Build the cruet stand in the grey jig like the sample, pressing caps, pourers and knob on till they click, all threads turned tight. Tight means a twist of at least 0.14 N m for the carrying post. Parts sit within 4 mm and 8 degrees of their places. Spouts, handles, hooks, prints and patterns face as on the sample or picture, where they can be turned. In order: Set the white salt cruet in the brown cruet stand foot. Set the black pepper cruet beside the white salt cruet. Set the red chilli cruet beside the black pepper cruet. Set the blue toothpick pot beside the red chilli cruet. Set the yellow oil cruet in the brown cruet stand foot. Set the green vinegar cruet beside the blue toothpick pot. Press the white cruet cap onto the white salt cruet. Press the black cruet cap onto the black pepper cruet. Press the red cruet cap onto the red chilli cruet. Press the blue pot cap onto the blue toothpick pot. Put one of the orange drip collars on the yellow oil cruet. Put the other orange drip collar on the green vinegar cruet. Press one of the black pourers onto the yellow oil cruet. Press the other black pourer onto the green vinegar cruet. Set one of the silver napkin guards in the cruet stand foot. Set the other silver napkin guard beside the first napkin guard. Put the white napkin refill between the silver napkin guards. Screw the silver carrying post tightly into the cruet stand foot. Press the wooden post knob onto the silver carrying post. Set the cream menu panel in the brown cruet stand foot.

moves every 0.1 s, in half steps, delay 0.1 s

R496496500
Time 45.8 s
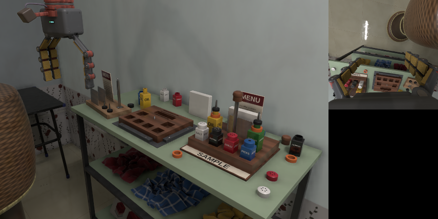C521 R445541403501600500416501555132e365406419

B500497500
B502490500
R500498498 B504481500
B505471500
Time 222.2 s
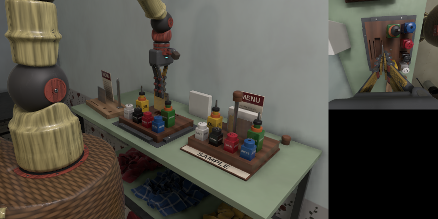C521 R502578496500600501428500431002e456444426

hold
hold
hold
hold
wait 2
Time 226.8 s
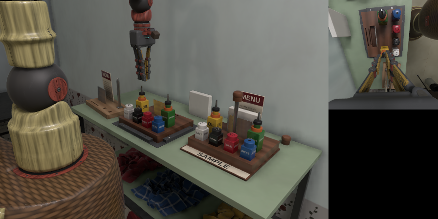C521 R482559502503600503426504433015e445438417

R411472541500502502500
R410480545500502502500
R412488551500502502500
R412494557500504502500
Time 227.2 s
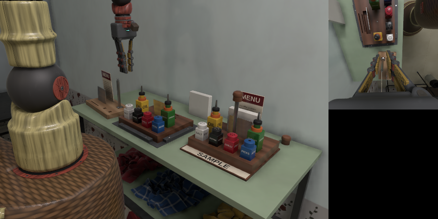C521 R461553514503600502425504434020e438437420

R416502561
R420508563502502502500
R424516565502502502500
R428522568502504500500
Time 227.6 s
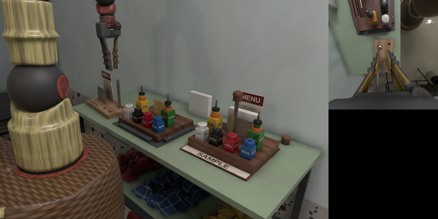C521 R445554526503600502424503435020e435440428

R434532570
R440542570502502502500
R448556564502502502500
R458566559502504502500
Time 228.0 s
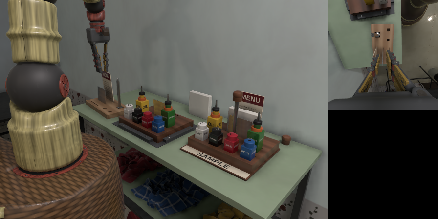C521 R431562541503600502422503437020e431447443

R471570543
R483566525502502500500
R494550510
R498530502
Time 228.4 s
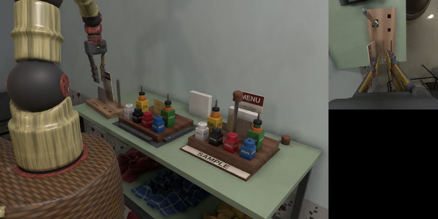C521 R425578550503600501421503439020e428457457

R500512498
R500504498
R502500498
hold
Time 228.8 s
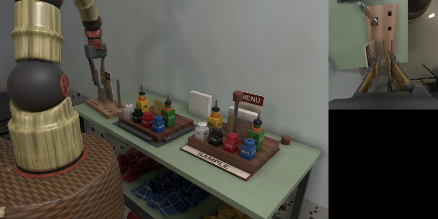C521 R425580550503600502421504439020e428458457

hold
hold
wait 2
R498510498
R498524498
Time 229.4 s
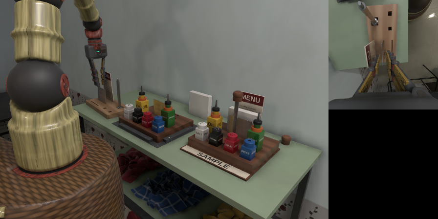C521 R425581550503600502421504439020e428458458

R498532496
R500530496502500502480
R500522496
R500514496
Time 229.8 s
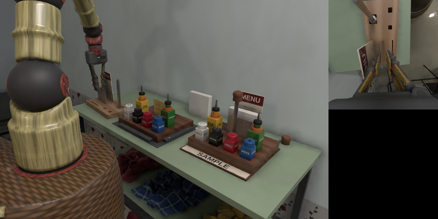C521 R425588550502600502421503439020e428461460

R500504496
hold
hold
hold
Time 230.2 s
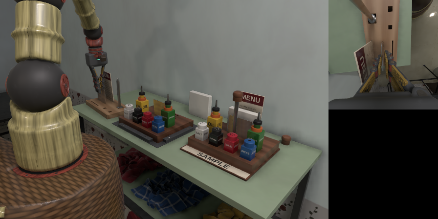C521 R425589550502600503421503439004e428461460

hold
R500490498
R500482498
R500470498
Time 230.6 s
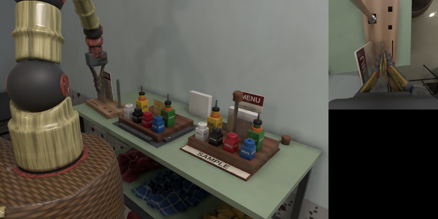C521 R425588550502600503421503439002e428460460

R500460492
R509450470
R522444445498498500500
R535436425
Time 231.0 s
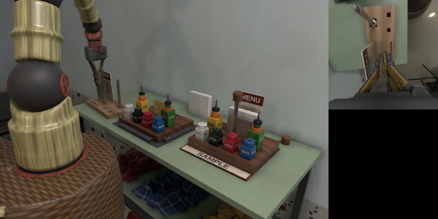C521 R426580546502600503421504438002e428457456

R543434417498498500500
R549432420498498500500
R555434424498498500500
R561436426498498500500
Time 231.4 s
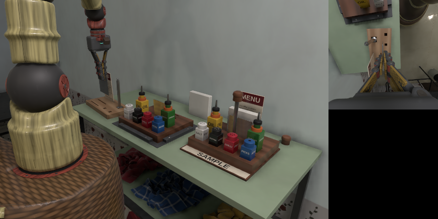C521 R437565528502600503422503437002e433443435

R567438428498496500500
R572438434
R578440439496498500500
R586444445496498500500
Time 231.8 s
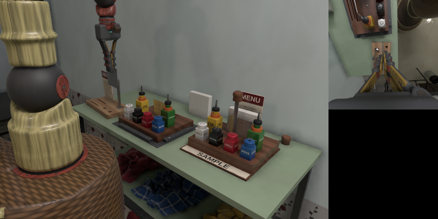C521 R450554515501600503424503435002e435438422

R592448449498498500500
R598456455498498500500
R603464464498498498500
R609478474498498498500
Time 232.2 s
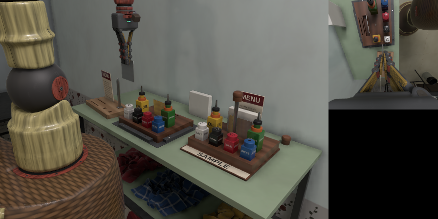C521 R469544505500600502425501434002e439435413

R611492482
R610512490498498500500
R608532498500496498500
R596556503500496498500
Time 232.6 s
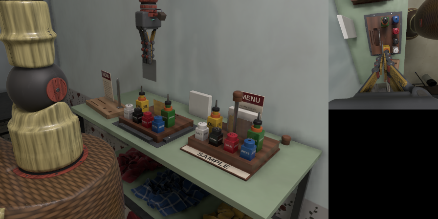C521 R492545503499600501426500433002e445436415

R580574507
R560590508500498498500
R544598508
R526592503500498498500
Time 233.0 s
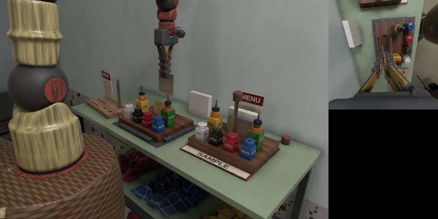C521 R508562505499600500427500431002e456442425

R514578500500498500500
R506556498502498500500
R502534498
R500514496
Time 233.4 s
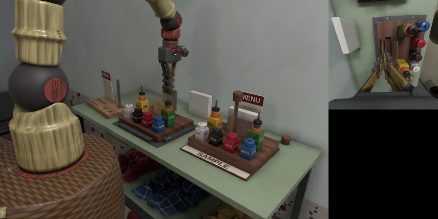C521 R511577506499600501428500431002e462448433

hold
hold
hold
hold
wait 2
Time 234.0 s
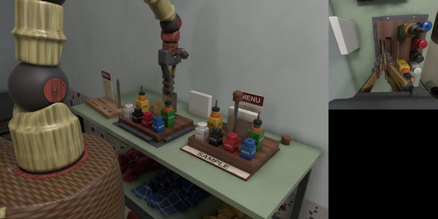C521 R510578505500600501428500430002e462449433

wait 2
R496506494
R492514490
R492514492
R498508498
R500508498
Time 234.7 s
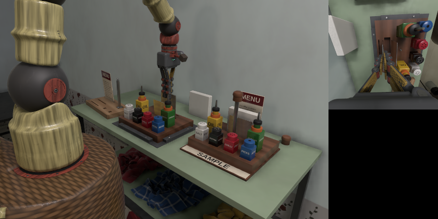C521 R509581504500600501428501430002e462449434

R500512498
R502514498498500502500
R504514500498500504500
R504512500
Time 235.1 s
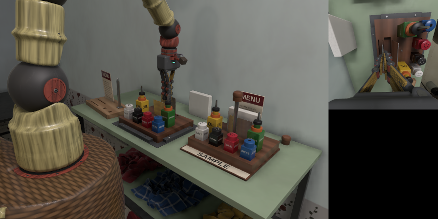C521 R509585505499600500428499430002e464451436

R502508498
R500502498
hold
R500498498500500500500
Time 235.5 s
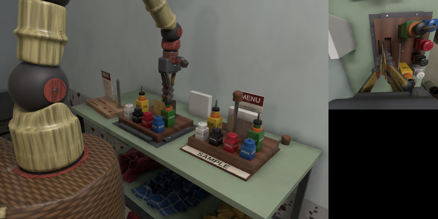C521 R510587505498600500428498430002e465452437

hold
hold
R500496498500500500510
R500496498500500498509
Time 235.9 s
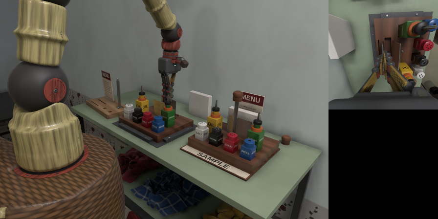C521 R510587505497600499428498430002e465452437

hold
hold
hold
hold
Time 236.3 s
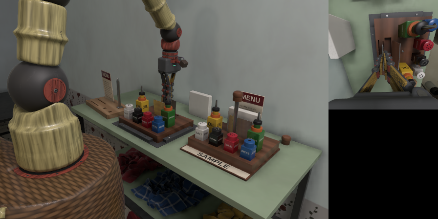C521 R510587505498600499428498430004e465452437

hold
hold
hold
hold
R500470496
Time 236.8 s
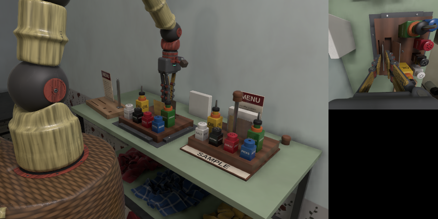C521 R510587505498600499428498430015e465452437

R506444498
R528440507
R553458516
R577474525500500500500
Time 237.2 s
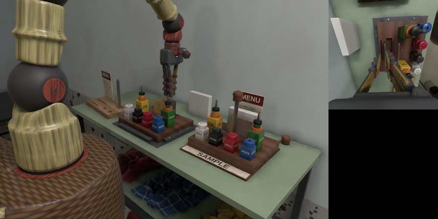C521 R513577506499600499428499430015e464449435

R591480527500500500525
R593482527502500498500
R591486525
R579494523
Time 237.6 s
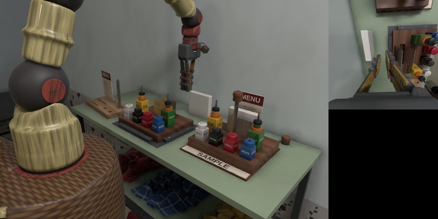C521 R533574512498600500428499430017e473455440

R567502518
R544508514
R524508507
R508504500
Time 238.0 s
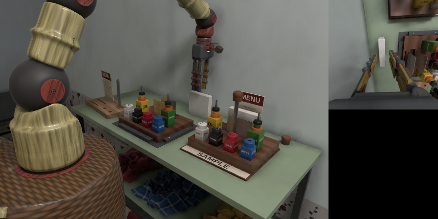C521 R546575516499600500428499430040e482462444

R500500498
hold
R498498500500500498500
hold
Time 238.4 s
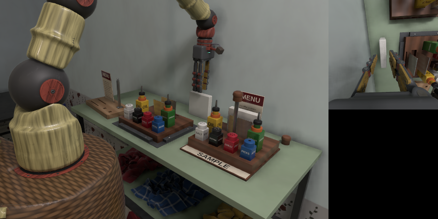C521 R546576516500600500428500430040e482462445

hold
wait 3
R496496498
hold
hold
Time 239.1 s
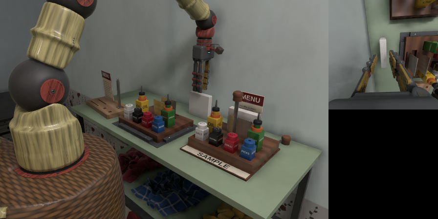C521 R546576516500600500428500430040e482462445

hold
R498510496
R496522496502500500500
R496530496
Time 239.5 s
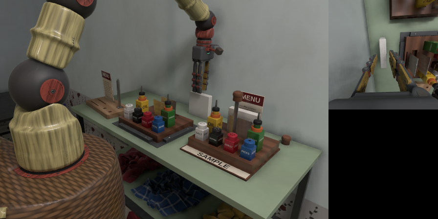C521 R546577516500600500428500430040e482462445

R498528498500500498480
R498522498
R498512498
R500504498502500500500
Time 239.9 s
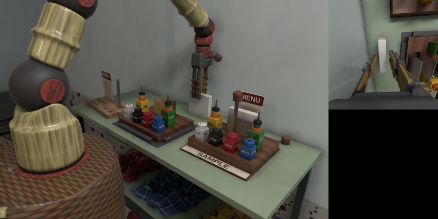C521 R545583516500600500428500430040e483465446

hold
hold
hold
hold
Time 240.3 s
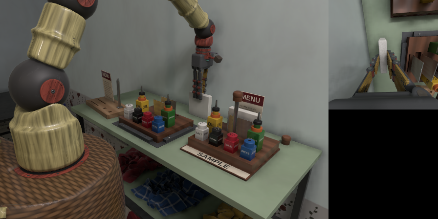C521 R546584516500600501428501430023e483465446

R492478496
R482458491500500500495
R468440487
R453434478
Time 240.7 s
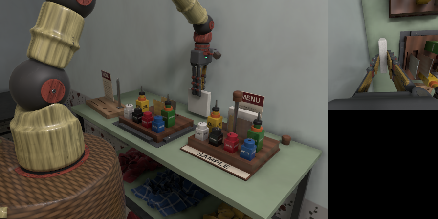C521 R543579515500600501428501430023e481462444

R441428476
R431428472
R425432469
R425436469
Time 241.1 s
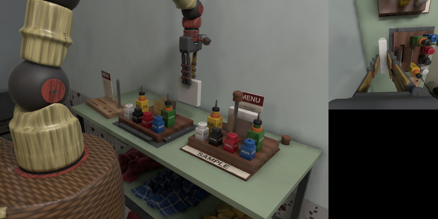C521 R528563509501600501428502430023e468449434

R421440469
R419446467
R425462467
R437480472
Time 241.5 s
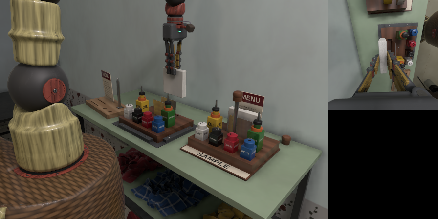C521 R513553504501600501428502430023e458442425

R459502483
R482512491
R496510496
R500502496
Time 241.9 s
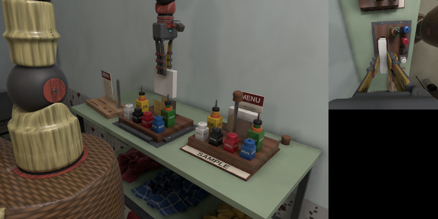C521 R506554501500600501428501430023e453439421

hold
hold
hold
hold
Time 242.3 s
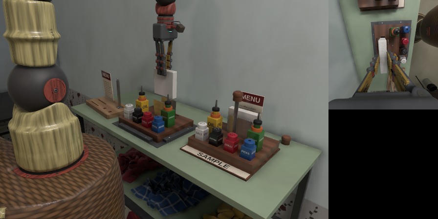C521 R506554501500600501428501430023e453439421

R502498498
R502498498
R502498498
hold
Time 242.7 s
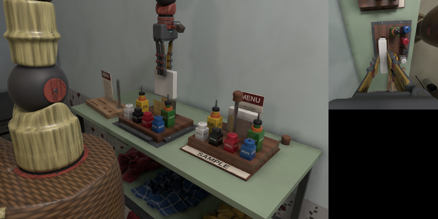C521 R506554501500600501428501430023e453440421

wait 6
R500506496
R500518496502500502500
R500528496
R500534496
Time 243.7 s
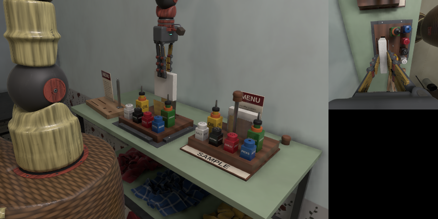C521 R506557501499600501428500430023e454440422

R500544496
R500554496
R500554498
R500546498
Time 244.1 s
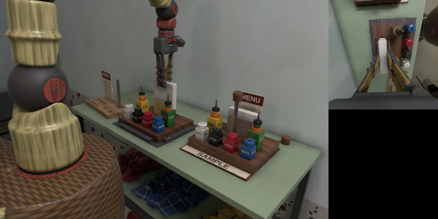C521 R506568501499600501428500430023e456443425

R500536496
R500530494
R500524496
R500522498
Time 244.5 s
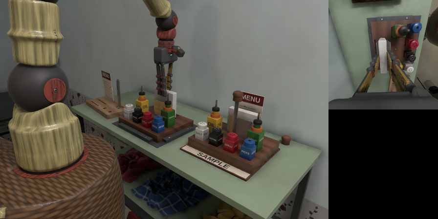C521 R506576501499600501428500430023e459445429

R500518498
R500514498
hold
hold
